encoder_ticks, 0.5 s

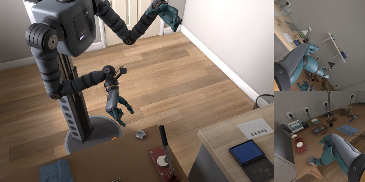R joints -7 6 -35 118 122 97 -50, 391 -176 119, 72 -7 -69, -7 -100 4, 41, tips 15 9 124, 16 85 125, 6 44 74, -10 40 66, -21 39 60. L joints 29 15 15 117 88 -75 64, 429 87 471, -14 -98 14, -99 14 1, 96, tips 15 12 123, 21 -106 124, 4 -106 125, -13 -107 122, -28 -104 102. Torso joints 784. Camera 650 -680 874, -27 64 -72, 92 39 0
1968,2117,1650,3395,3438,3154,1483,41,15,9,124,16,85,125,6,44,74,-10,40,66,-21,39,60,2375,2214,2213,3380,3046,1189,2778,96,15,12,123,21,-106,124,4,-106,125,-13,-107,122,-28,-104,102,784

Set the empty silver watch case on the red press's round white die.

2008,2097,1680,3212,3509,3060,1558,41,15,9,124,16,86,125,7,44,74,-10,40,65,-21,39,59,2375,2214,2213,3382,3046,1189,2779,96,15,12,123,21,-106,124,4,-106,125,-13,-107,122,-28,-104,102,784
